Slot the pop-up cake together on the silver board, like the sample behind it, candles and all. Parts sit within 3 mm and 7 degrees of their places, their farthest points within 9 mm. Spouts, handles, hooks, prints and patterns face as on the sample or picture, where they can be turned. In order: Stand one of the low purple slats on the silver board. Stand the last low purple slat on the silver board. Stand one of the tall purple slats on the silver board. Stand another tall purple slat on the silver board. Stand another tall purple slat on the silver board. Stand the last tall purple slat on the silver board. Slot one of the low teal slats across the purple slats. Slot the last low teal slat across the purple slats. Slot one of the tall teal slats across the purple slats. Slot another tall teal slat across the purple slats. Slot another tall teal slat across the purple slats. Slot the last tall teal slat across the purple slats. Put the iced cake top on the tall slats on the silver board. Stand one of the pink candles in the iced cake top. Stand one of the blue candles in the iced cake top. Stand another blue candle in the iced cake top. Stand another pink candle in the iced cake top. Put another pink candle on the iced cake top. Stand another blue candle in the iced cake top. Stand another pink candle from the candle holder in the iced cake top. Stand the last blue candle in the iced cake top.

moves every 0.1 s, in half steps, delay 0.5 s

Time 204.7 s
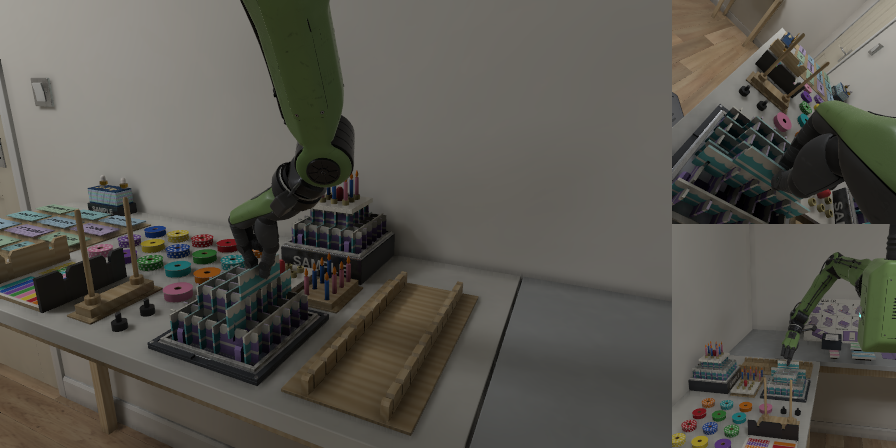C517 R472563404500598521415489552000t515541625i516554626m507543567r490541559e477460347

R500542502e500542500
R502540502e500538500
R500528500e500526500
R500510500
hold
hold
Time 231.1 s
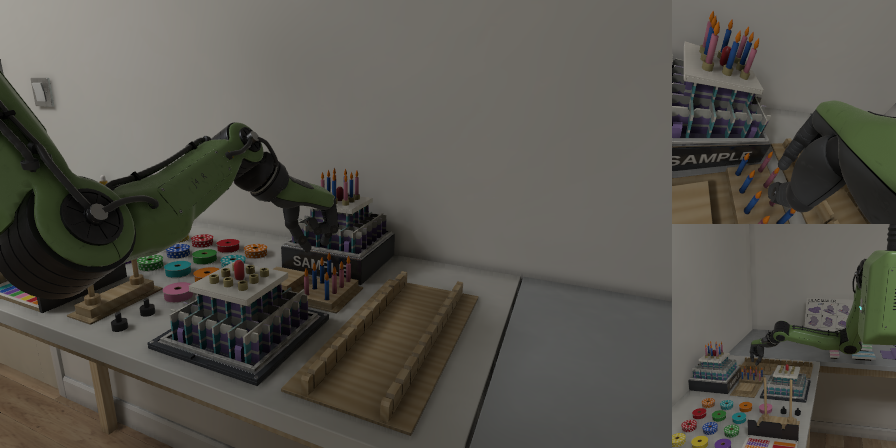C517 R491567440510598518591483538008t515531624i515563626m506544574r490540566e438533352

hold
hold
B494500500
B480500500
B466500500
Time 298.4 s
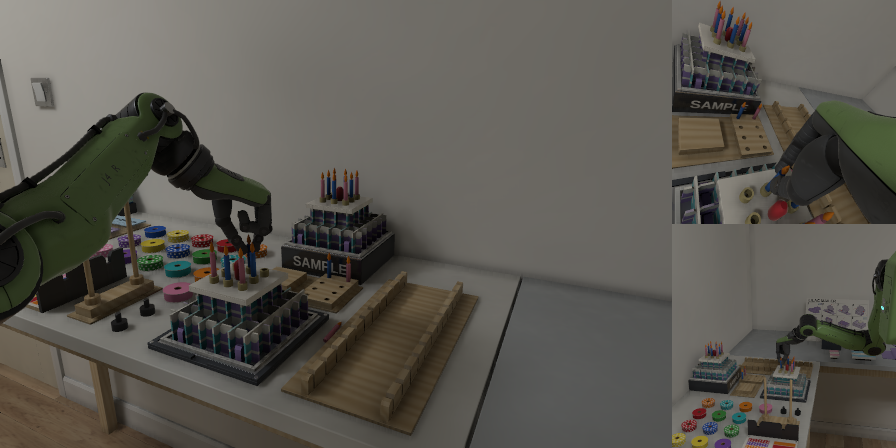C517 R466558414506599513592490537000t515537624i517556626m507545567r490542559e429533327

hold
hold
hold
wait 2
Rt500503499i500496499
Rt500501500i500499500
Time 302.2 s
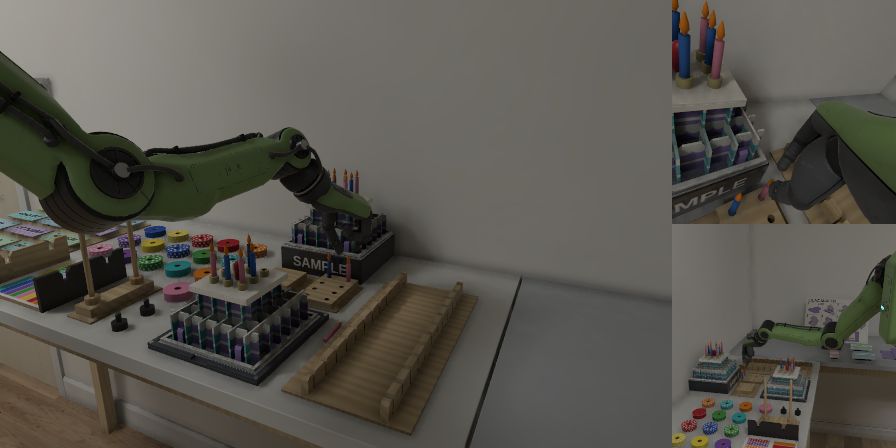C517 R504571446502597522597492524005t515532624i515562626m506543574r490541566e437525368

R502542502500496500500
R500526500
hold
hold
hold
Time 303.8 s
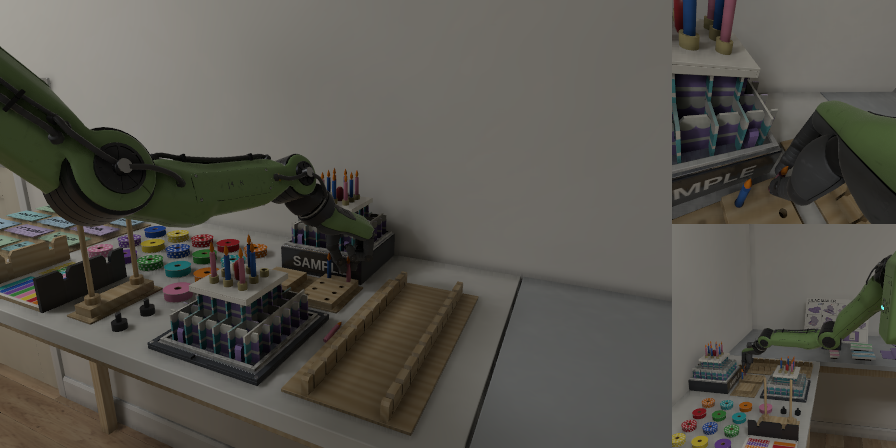C517 R505580448501597522596492528000t515535625i516555626m506543574r490541565e436524372

R500496500
R500486500e500486500
R500476500e500474500
R500474500e500472500
Re500486500
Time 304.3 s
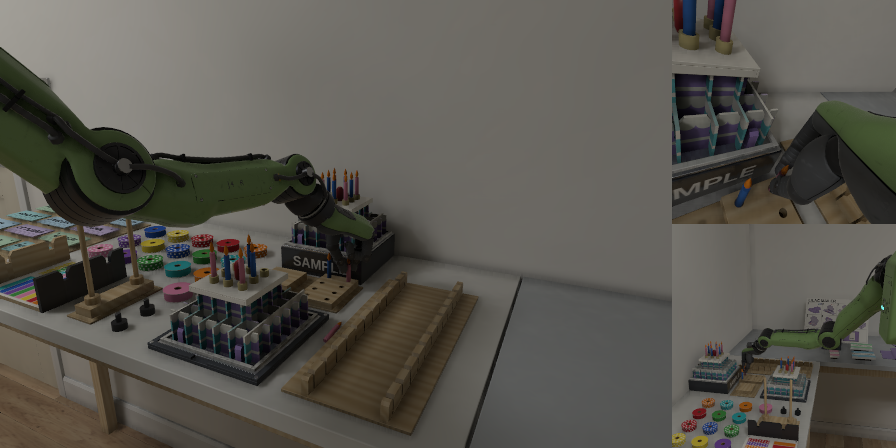C517 R505580448501597522596492528000t515536625i516555626m506543569r490541561e436524372

hold
hold
hold
hold
R485478488
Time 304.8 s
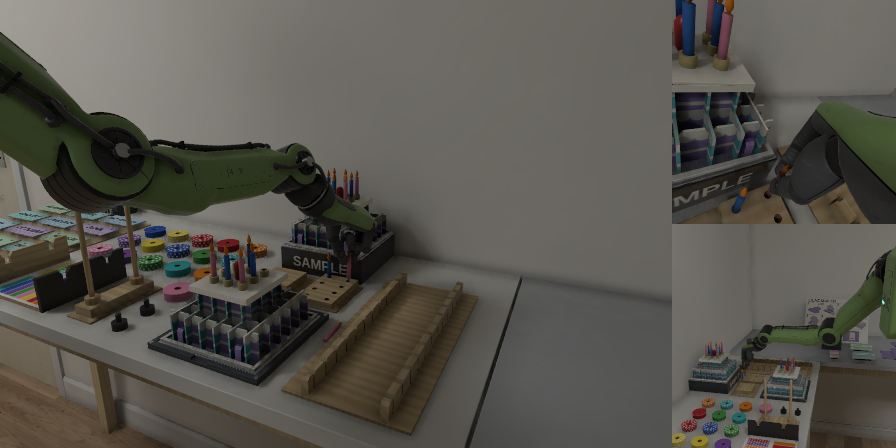C517 R505576448501597522596492528000t515536625i516555626m506543567r490542560e436520371

R471458476500502498500
R449450459500504498500
R432452449
R420454445
R416456447500500500500
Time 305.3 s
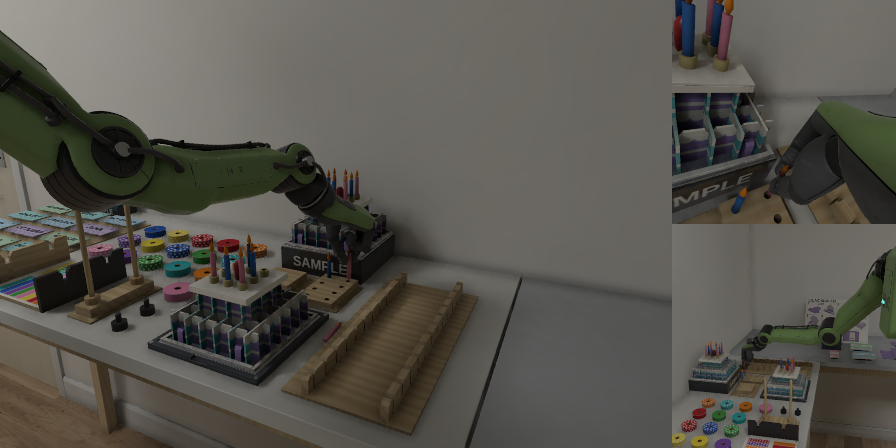C517 R505576447501598522596492528000t515536625i516555626m506543567r490542560e436520371

R414460449502498500500
R414460449
R414462447500498502500
R418466449500498502500
R427474454500496502500
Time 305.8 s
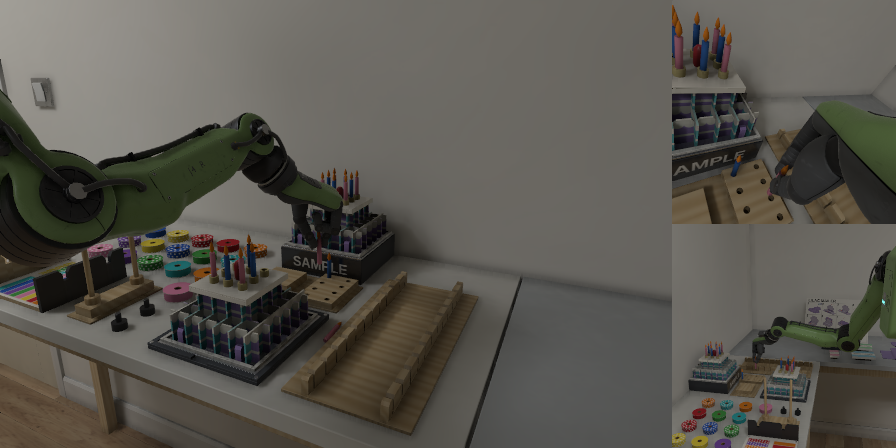C517 R490563435504597522596490526000t515536625i516555626m506543567r490542560e433528353

R438482462499496504500
R459502475
R477520489499496504500
R490520497
hold
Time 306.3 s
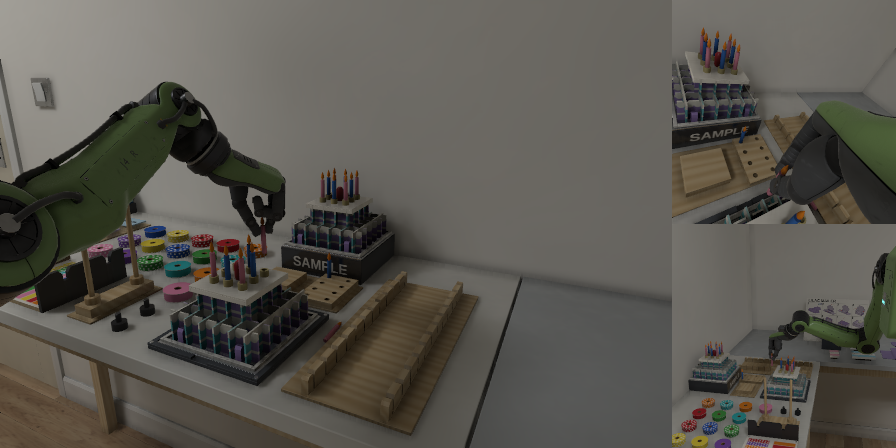C517 R469553421503597524596490528000t515536625i516555626m506543567r490542560e429530335

hold
hold
hold
R498500502
hold
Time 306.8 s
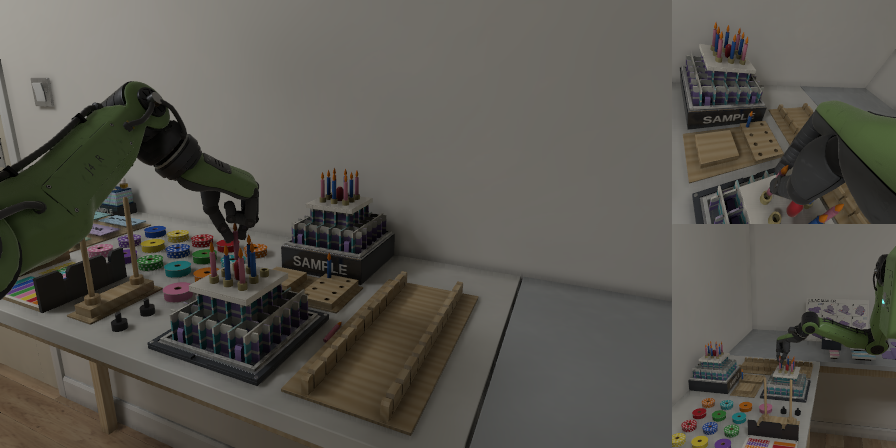C517 R461554417500597523595492530000t515536625i516555626m506543567r490542560e425531327

hold
hold
R500502500
R500510500e500508498
R500516500e500516498
R500514500e500514498
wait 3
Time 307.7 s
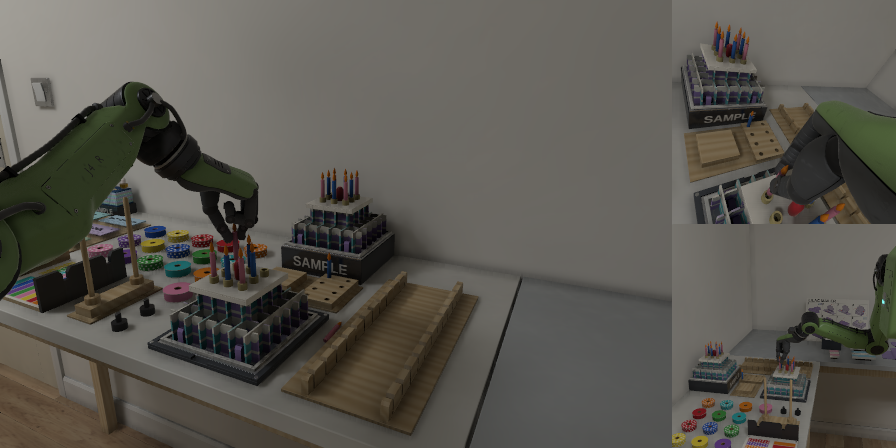C517 R461554417500597523595492530000t515536625i516555626m506543567r490542560e425531327

R500502500
R500508500e500510498
R500512500e500514498
hold
hold
hold
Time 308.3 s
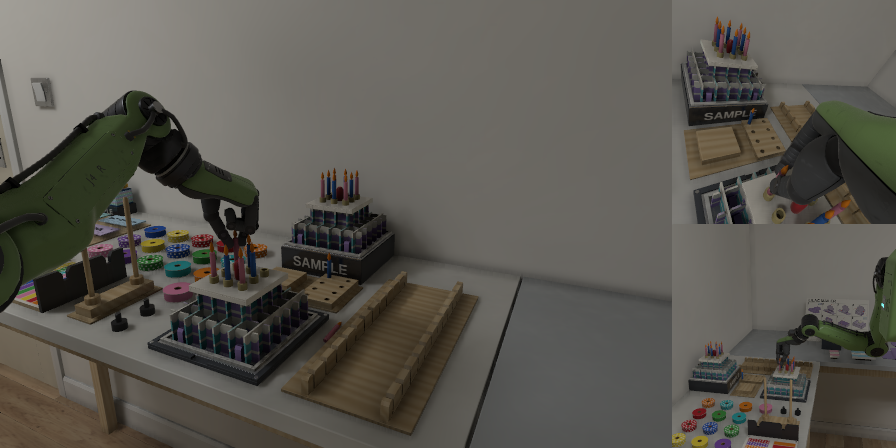C517 R461557417500597524595492530000t515536625i516555626m506543567r490542560e425533327

hold
hold
hold
hold
hold
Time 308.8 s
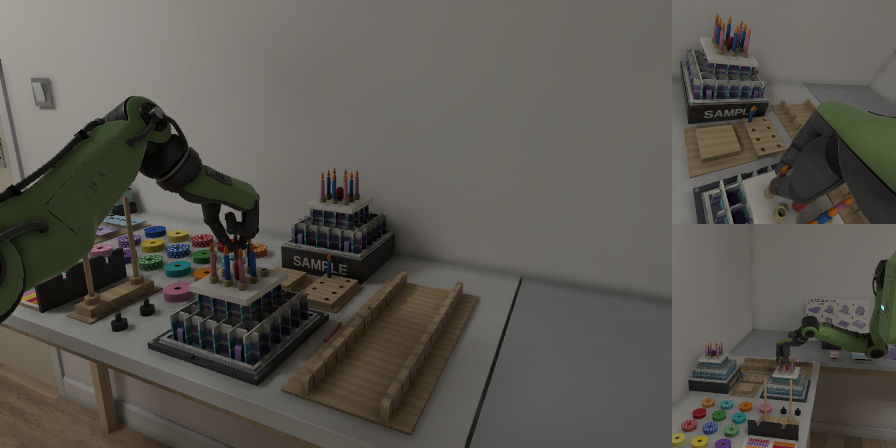C517 R461558417500597524595492530000t515536625i516555626m506543567r490542560e425535327

hold
hold
hold
hold
hold
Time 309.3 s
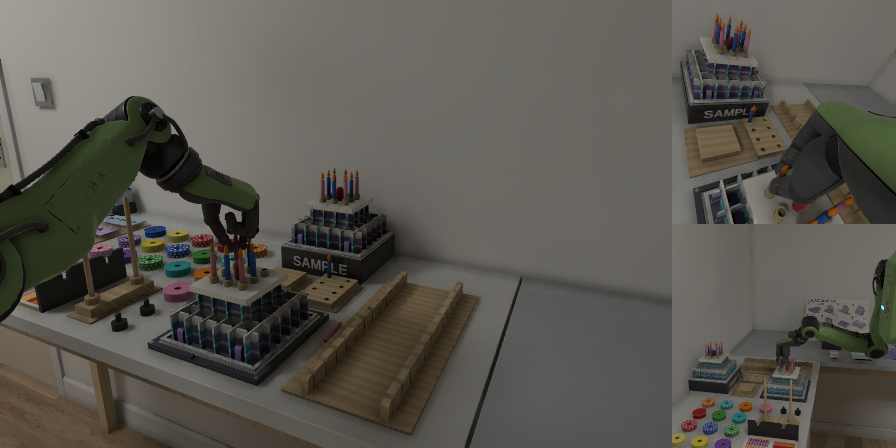C517 R461558417500597524595492530000t515536625i516555626m506543567r490542560e425535327

Rt500505499i501495499
Rt500501500i500499500
Rt500499500i500501500
Rt500497500i500502500
Rt500497500i499504500
Rt500496499i499509499m500500501r500500501
Rt500496499i498512499m500500504r500499503
Rt500499499i499506498m500500502r500499504
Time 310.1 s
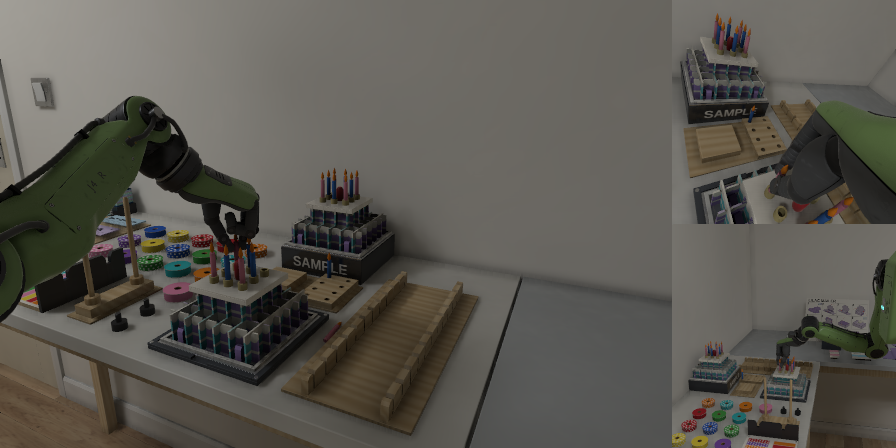C517 R461558417500597524595492530000t515536625i516556627m506543567r490542560e425535327

Rt500501500i500502500m500500502r500499504
Ri500498500m500500502r500500503
Rr500500502
Rm500500502
Rm500500502
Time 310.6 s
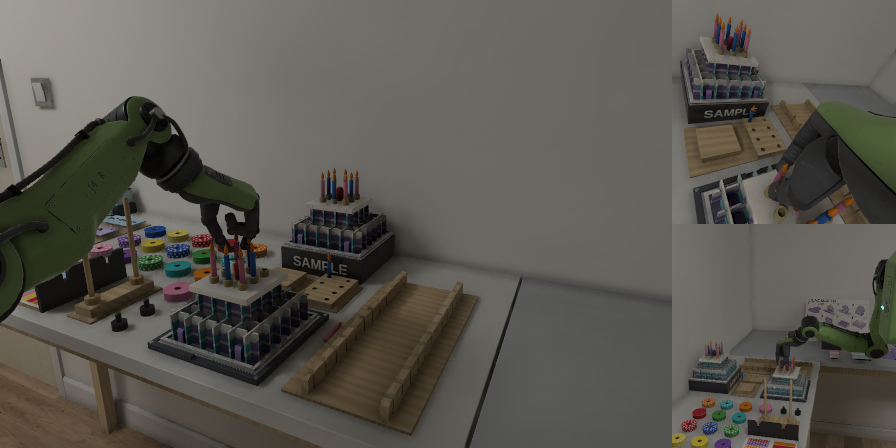C517 R461558417500597523595492530006t515531624i515561626m506543569r490541561e425535327

Rm500500502
R500492500m500500502
R498472500500504498500
R501452504500506498500
R514444516501508496500
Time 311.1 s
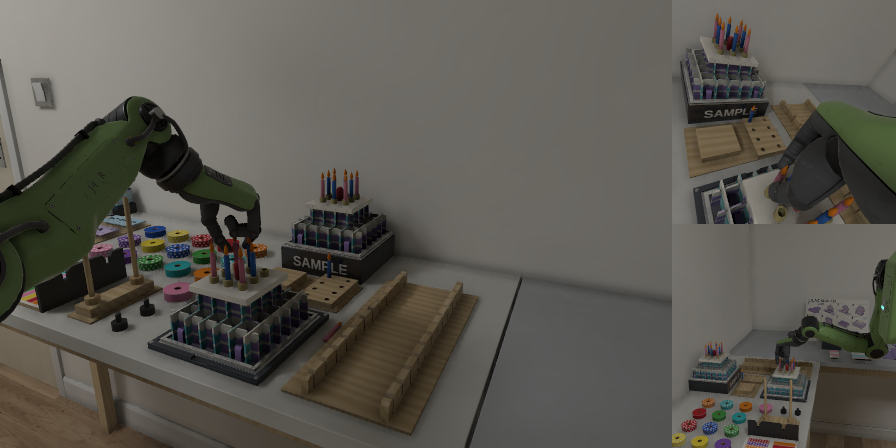C517 R461558417500597523595492530006t515531624i515562625m506543572r490540566e425535327

R532456530502508498500
R554492549502506498500
R571526563504504501500
R576544566504502502500
R576550566506502503500
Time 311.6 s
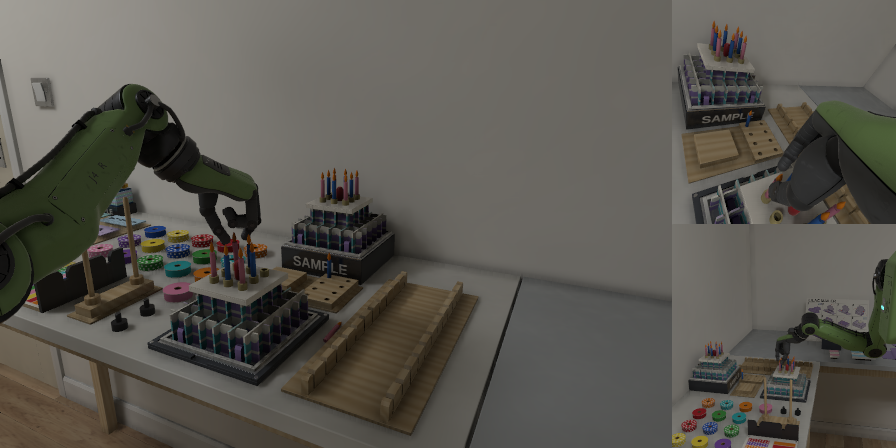C517 R461553417502597524596492528006t515531624i515562625m506543574r490540566e427534329

R574552566
R571552563506500501500
R563552558508500501500
R554550551506500501500
R541544542506498501500
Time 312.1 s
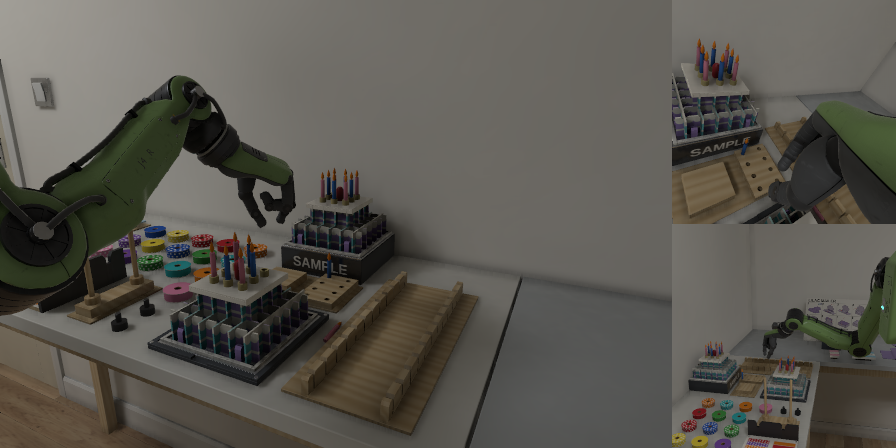C517 R475553430503597526597491523006t515531624i515562625m506543574r490540566e430534344

R528532532504498501500
R514518516
hold
hold
hold
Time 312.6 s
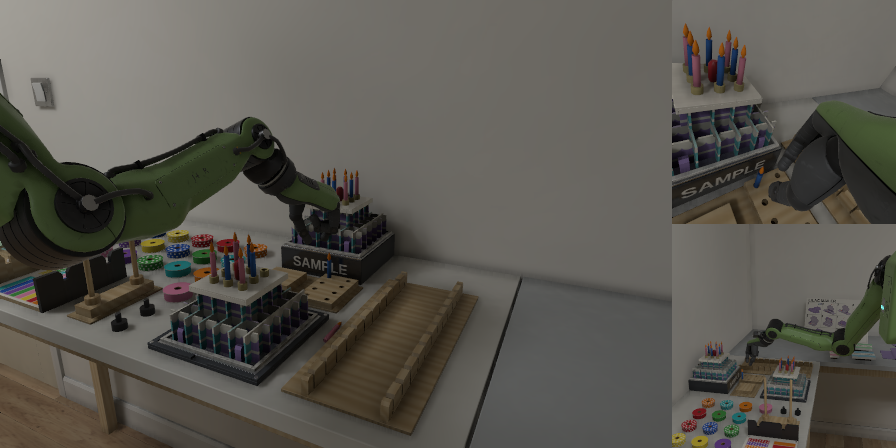C517 R491566446500595530597492523006t515531624i515562625m506543574r490540566e432531361

hold
R503520506500498500500
R507540511500496500500
R505548509500496500500
R504542502500496500500
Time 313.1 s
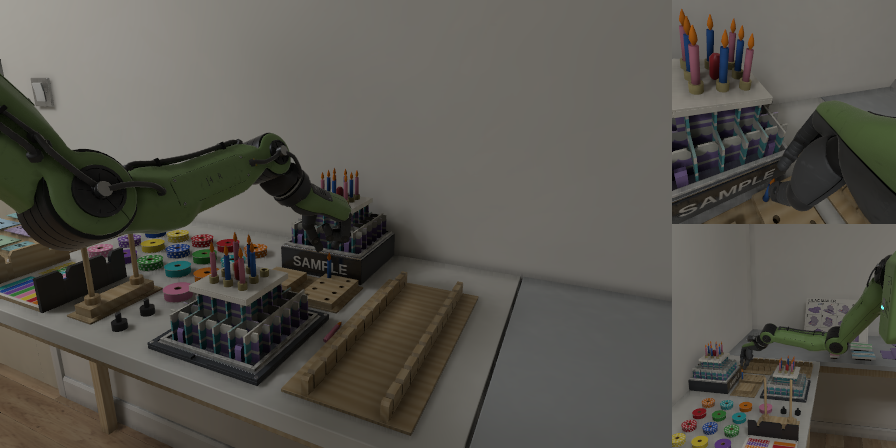C517 R495571451500595532597492524006t515531624i515562625m506543574r490540566e432529366

R500526500
hold
hold
hold
Rt500504500i500496500
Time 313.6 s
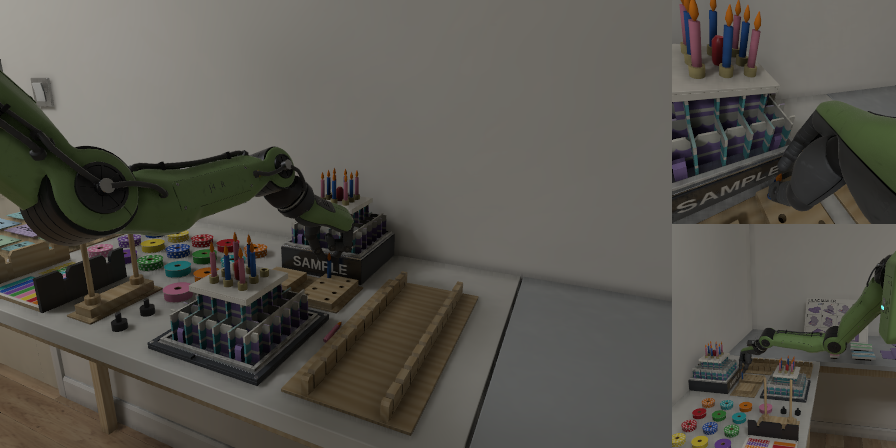C517 R496577452499595532596493526006t515531624i515562625m506543574r490540566e432528368

Rt500505500
Rt500505500i500495500
Rt500505500i500495500
Rt500505500i500495500
Rt501503499i501497499
Rt501506497i501494497m500500497r500500498
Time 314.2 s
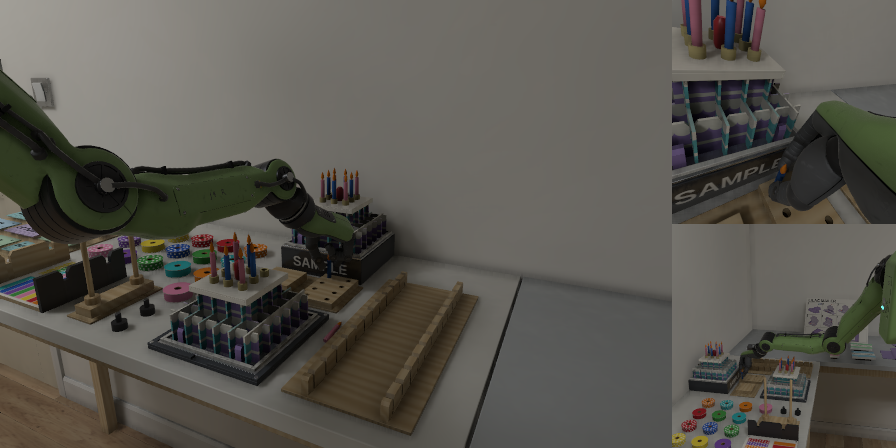C517 R496581452498595532596493527005t515532624i515561625m506543574r490540566e432528369

Rr500500497
Rt500508498i501492498m500500497r500500497
Rm500500497r500500497
hold
R500498500m500500497r500501497
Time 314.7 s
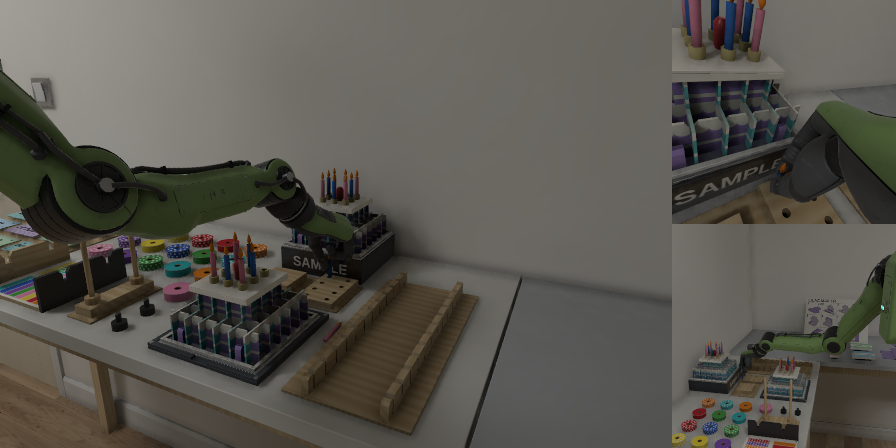C517 R496580452499595532596493527000t515537625i516557626m506543574r490540566e432528369

R500490500e500492500
R500480500e500480500
R500474500t501508498m500501498e500474500
R500482500e500480500
hold
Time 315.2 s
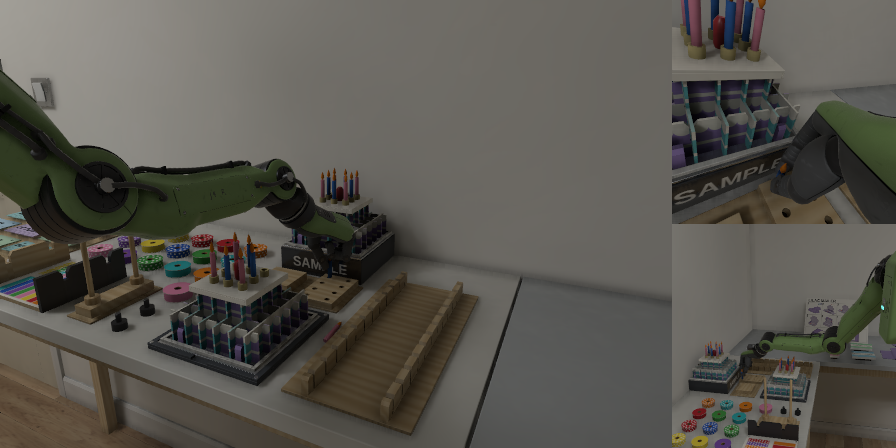C517 R496581452499595532596493527000t514537625i516556626m507543569r490541561e432528369

hold
R498496500
R495474489500504500500
R489452476500506500500
R477438457500508498500
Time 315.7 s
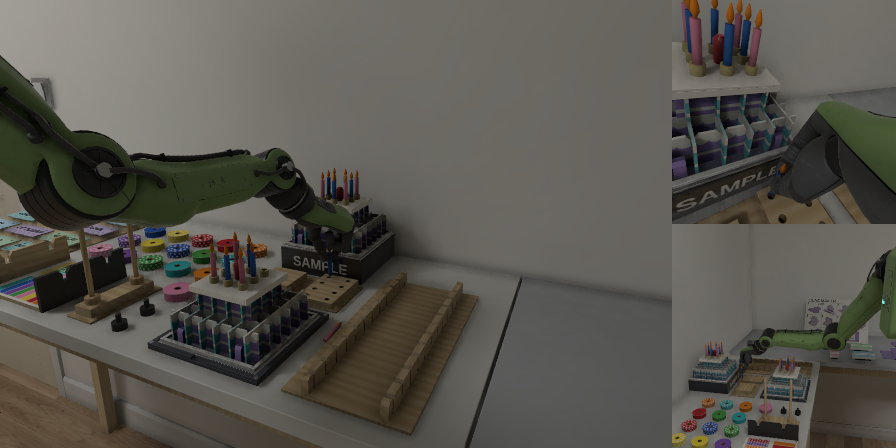C517 R496576452499595532596492527000t514537625i516556626m507544566r490541559e432524369

R465434441500510498500
R452434433500510500500
R444436434500508500500
R436440435500506500500
R431444439500506500500
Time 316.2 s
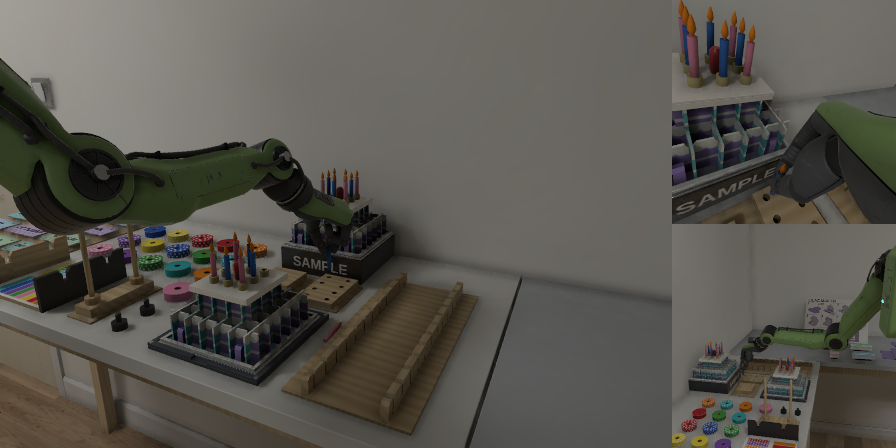C517 R495571450499595532597492525000t514537625i516556626m507544566r490541559e432525365

R429448439
R427450438498504500500
R425454438498504502500
R427462438t502508498
R434484445500498502500
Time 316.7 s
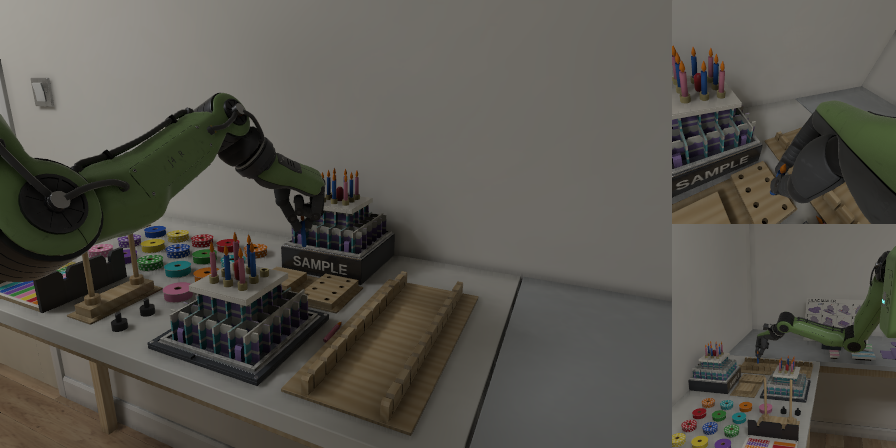C517 R483554433504595532598491517000t514537625i516556626m507544566r490541559e432529345

R445512455499494504500
R467544474499492504500
R489562493499490504500
R500560502499492504500
R500546502499494504500
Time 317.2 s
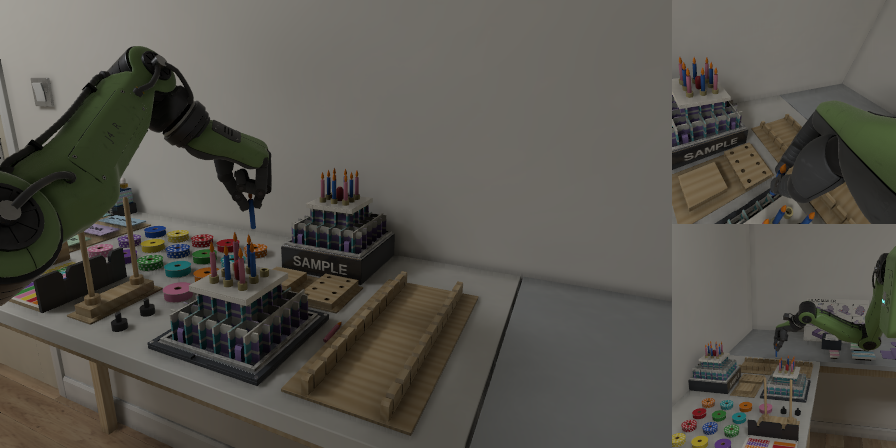C517 R465542417505595532599491513000t515537625i516556626m507544566r490541559e432528330

R498526500
hold
R500500500
hold
hold
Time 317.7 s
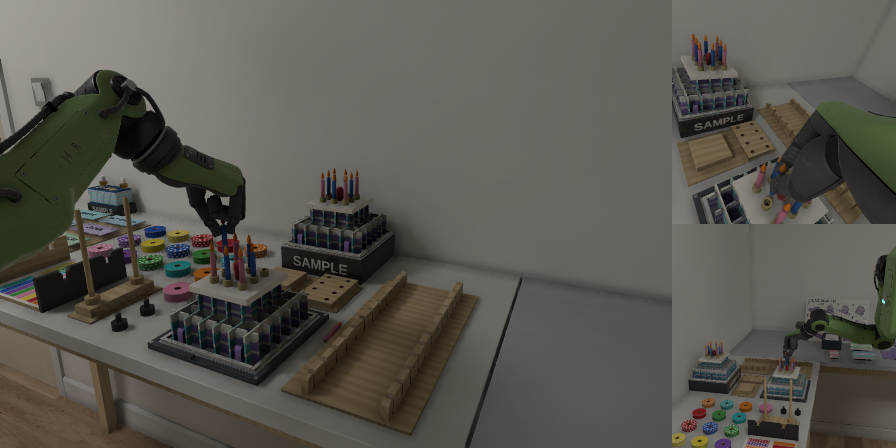C517 R458551411500595532598493520000t515537625i516556626m507544566r490541559e427527318

hold
R500502500
R500510500e500510498
R500516500e500516498
R500514500e500514498
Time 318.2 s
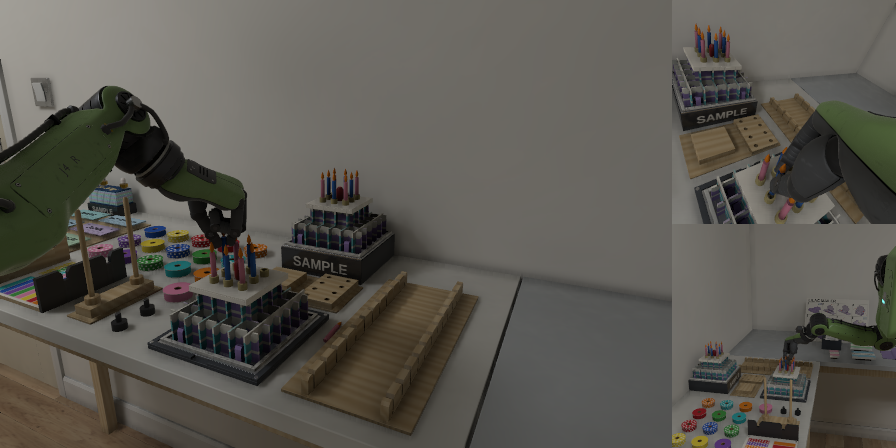C517 R458555411499595532598494521000t515537625i516556626m507544566r490541559e426528317

Re500506500
hold
hold
hold
R500502500
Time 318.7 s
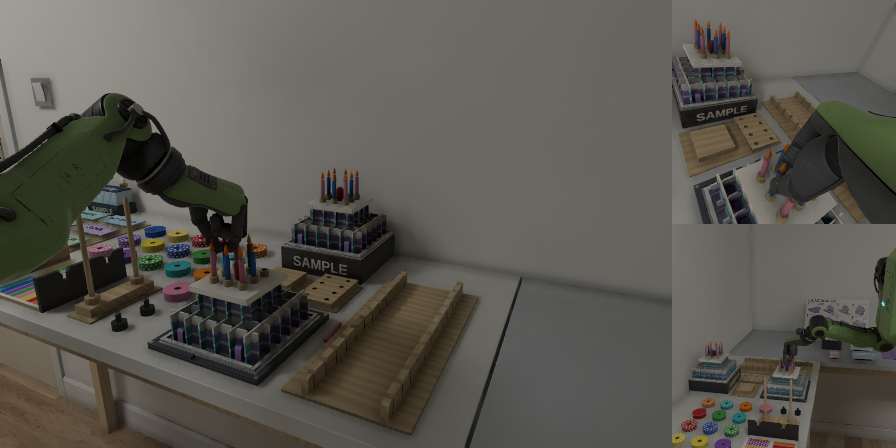C517 R458557411499595532598494521000t515537625i516556626m507544566r490541559e426529317

R500508500e500510498
R498512500e500514498
hold
hold
hold
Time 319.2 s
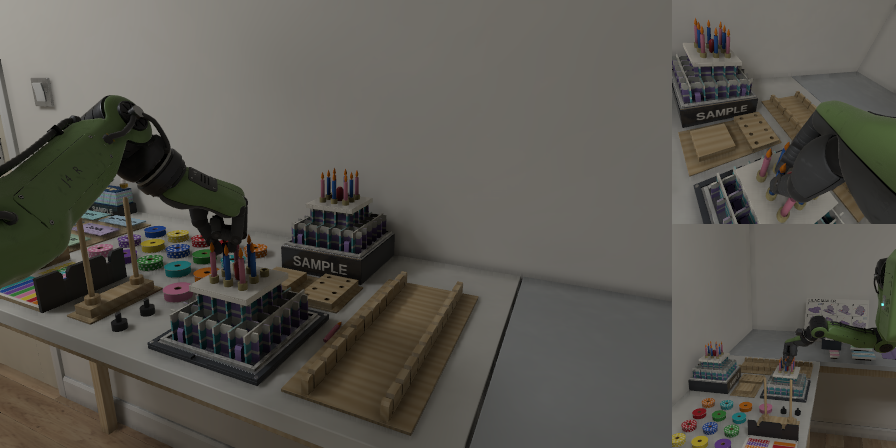C517 R458557411499595532598494521000t515537625i516556626m507544566r490541559e426530317

hold
hold
hold
hold
hold
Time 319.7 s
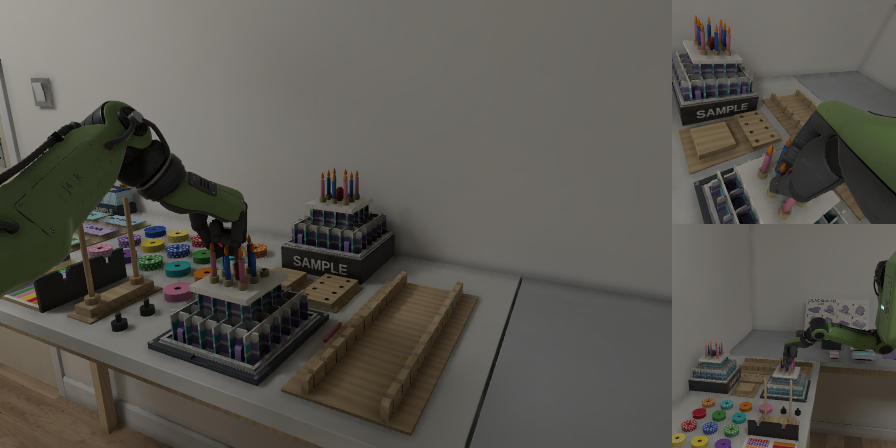C517 R458559411499595532598494521000t515537625i516556626m507544566r490541559e426532317

hold
hold
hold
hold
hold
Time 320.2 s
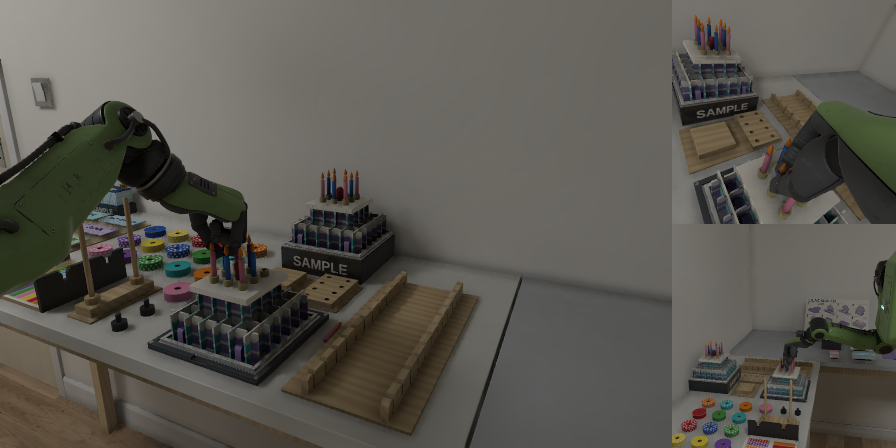C517 R458559411498595532598494521000t515537625i516556626m507544566r490541559e426532317

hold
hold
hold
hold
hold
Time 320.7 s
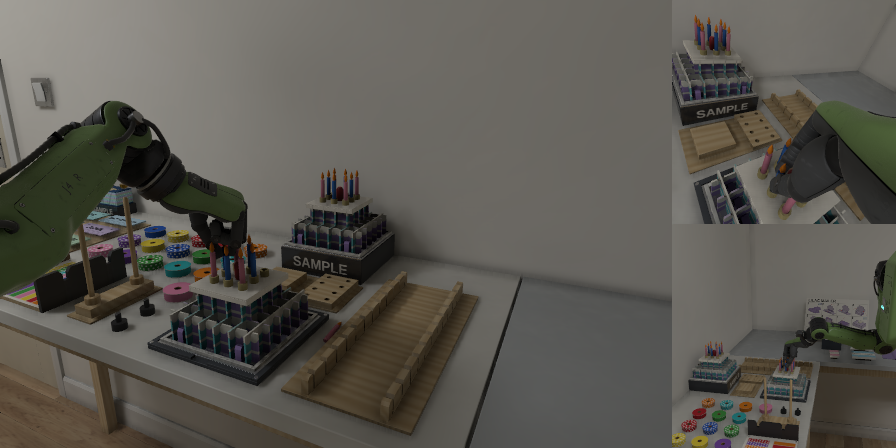C517 R458559411498595532598494521000t515537625i516556626m507544566r490541559e426532317

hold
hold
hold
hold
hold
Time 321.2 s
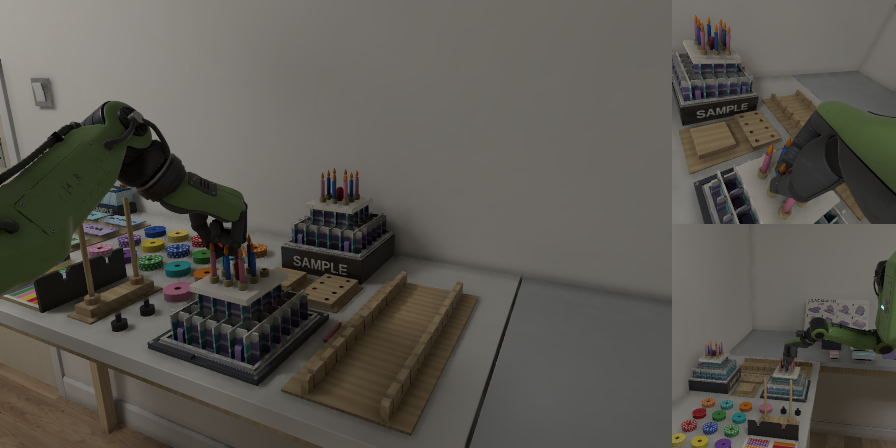C517 R458559411498595532598494521000t515537625i516556626m507544566r490541559e426532317

Rt500505499i500496499
Rt500501500i500499500
Rt500499500i500501500
Rt500497500i500502500
Rt500496500i499503500
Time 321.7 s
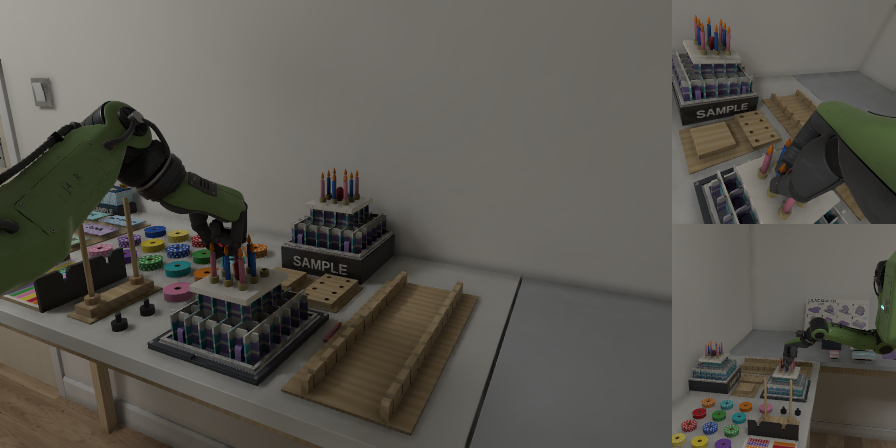C517 R458559411498595532598494521000t515537625i516556626m507544566r490541559e426532317

Rt500494499i499506499m500500501r500500501
Rt500497499i499504499m500499503r500499504
Rm500499505r500499505
Rm500500505r500499504
Rm500500504r500500503
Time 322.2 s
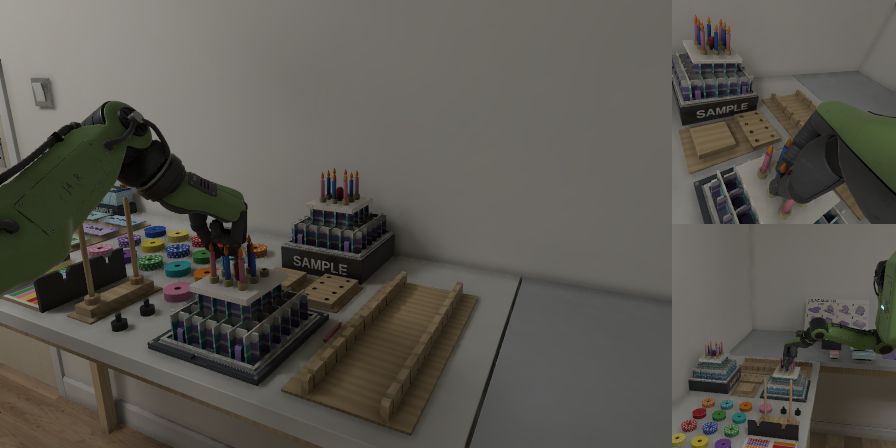C517 R458559411498595532598494521001t515535625i516558626m507544566r490541559e426532317

Ri500499500
Rm499500502
hold
Rm500500501
Rt500501500
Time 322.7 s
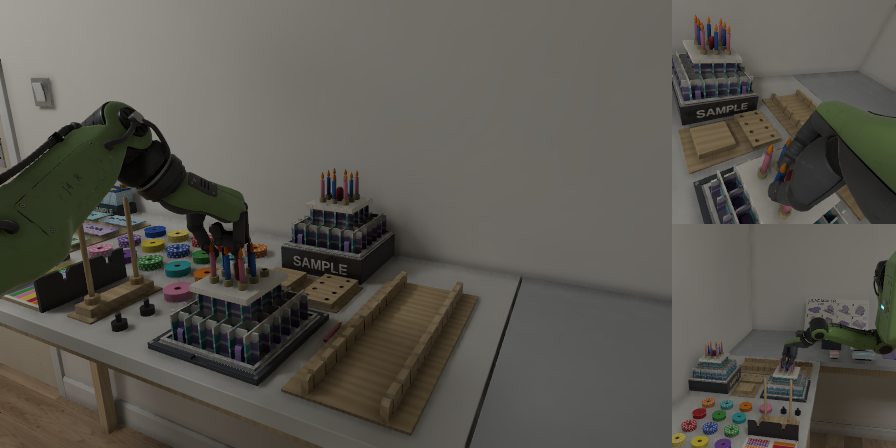C517 R458559411498595532598494521006t515532624i515562625m507544572r490540564e426532317

hold
R500496500
R500484500e500484500
R500468502e500466498
R500452502e502454498
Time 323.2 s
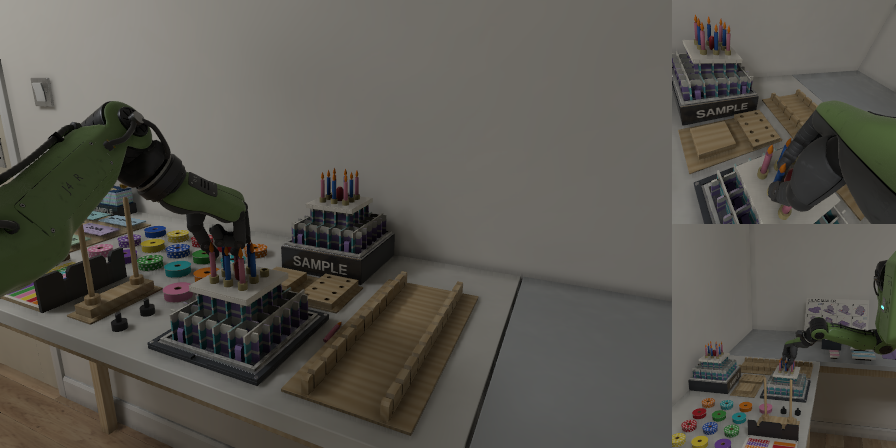C517 R458559411498595532598494521006t515531624i515561625m506543574r490540566e426532317

R500444500e504452501
R500442500e506450501
R502450500e502452498
R502452500e502452498
R500456500e500454498
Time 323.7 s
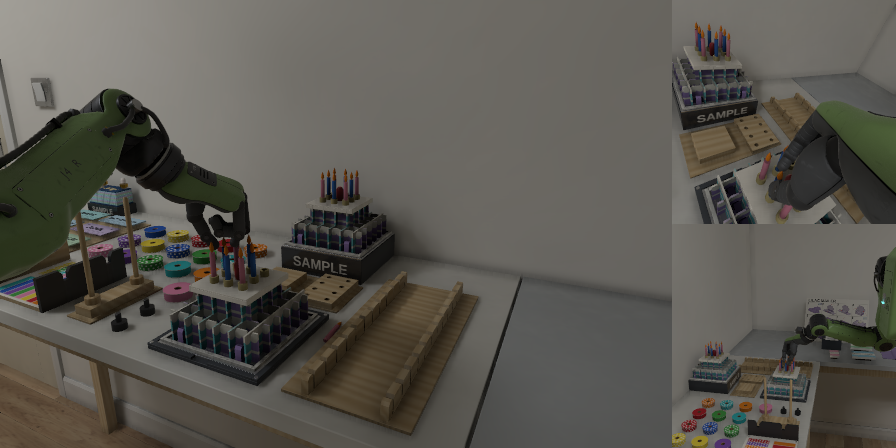C517 R458554411498595532598494521005t515532624i515561625m506543574r490540566e426529318

R500464500e497454496
R500480500e497470496
hold
hold
hold
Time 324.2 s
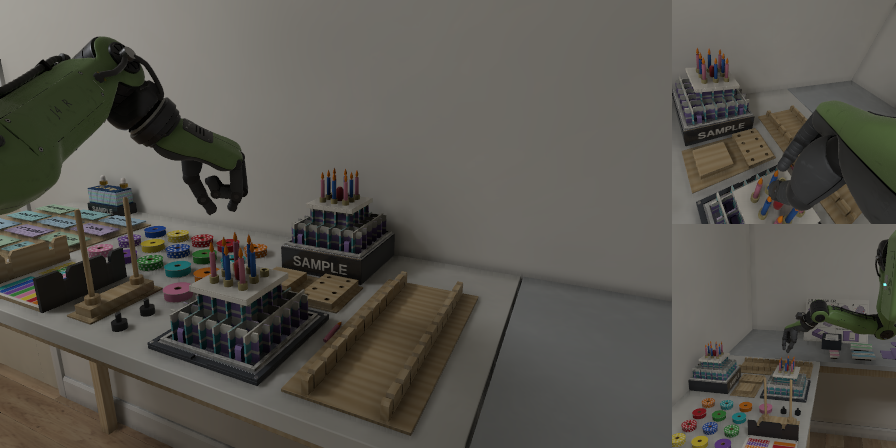C517 R458540411499595532598494521005t515532624i515561625m506543574r490540566e426516318

hold
hold
B500500505
B500500516
B500500533
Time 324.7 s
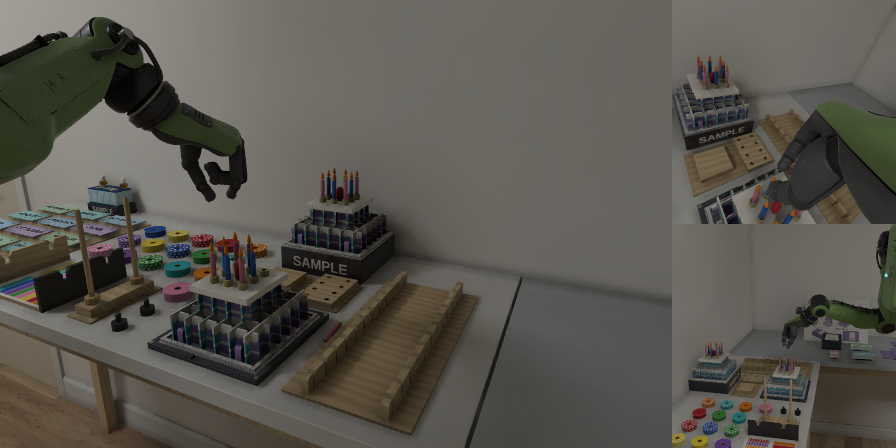C517 R458537411498595532598495521005t515532624i515561625m506543574r490540566e426510317

B500500549
R498500504 B500500562
R498500504500498500500 B500500570
B500500574
B500500572
B500500567
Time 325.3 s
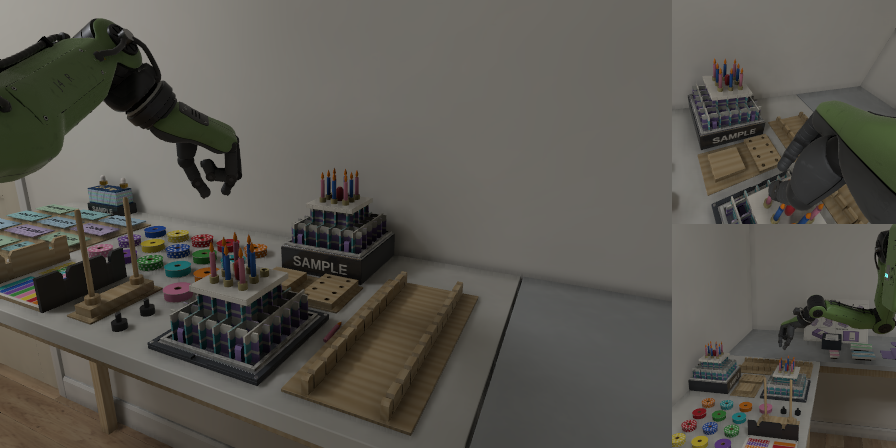C517 R454537418496595532596494527005t515532624i515561625m506543574r490540566e427510321

B500500558
B500500546
B500500531
B500500514
R502498496500502500500
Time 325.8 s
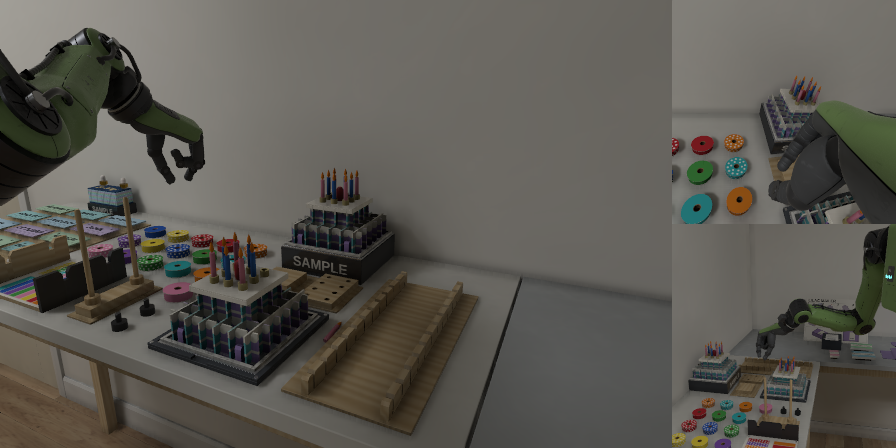C517 R431537444489595530586494551005t515532624i515561625m506543574r490540566e430510343

hold
R500500498
hold
hold
R521518497494508499500
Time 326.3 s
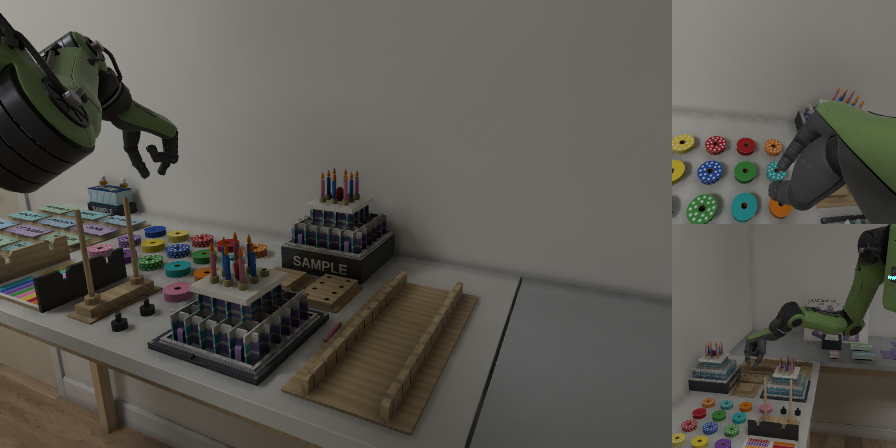C517 R418537454485595528579494561005t515532624i515561625m506543574r490540566e429510356

R543538491486514496500
R564554488480522495500
R577558484478526495500
R583558480477528493500
R584554476477530493500
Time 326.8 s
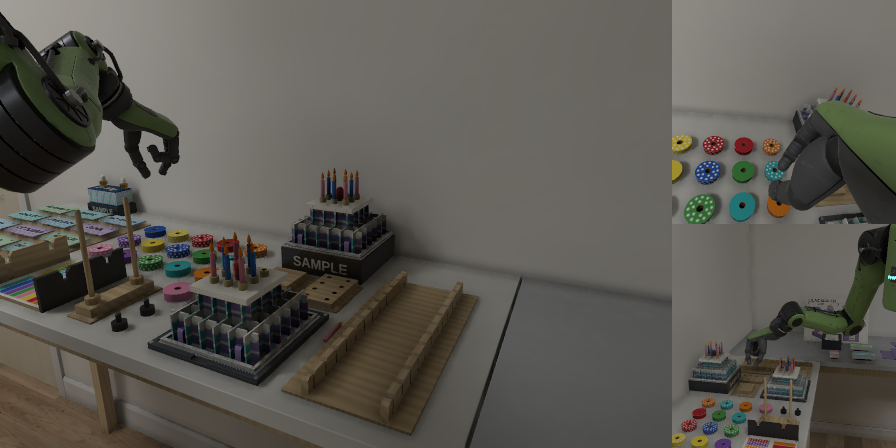C517 R419537454485595528580495560005t515532624i515561625m506543574r490540566e429510356

R584548472479530493500
R584542470479530491500
R585538467479532491500
R583534466481532492500
R581530464483532492500
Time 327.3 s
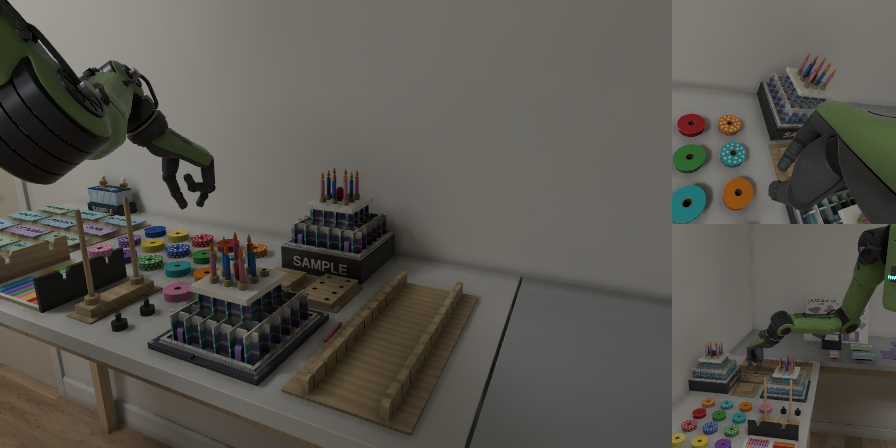C517 R437551449494599512591500542005t515532624i515561625m506543574r490540566e431508358

R579528462483532492500
R578524460483534492500
R578520458485534492500
R576516455485534492500
R577516451487534492500
